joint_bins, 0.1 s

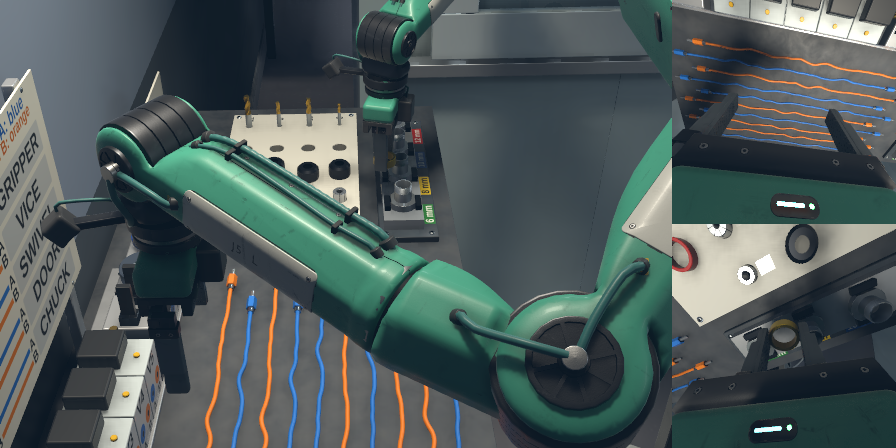R joints 28 59 -66 115 50 -75 69, 406 -302 949, 1 0 -100, -25 -97 0, 35. L joints 49 41 -49 92 61 -101 37, 619 296 1117, 0 0 -100, 0 -100 0, 110. Torso joints 900. Base. Camera 456 890 1676, 2 -81 -59, -100 -1 -2

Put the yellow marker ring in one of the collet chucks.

126 133 128 130 128 132 127 56 128 128 128 128 128 128 128 255 128 128 128 128
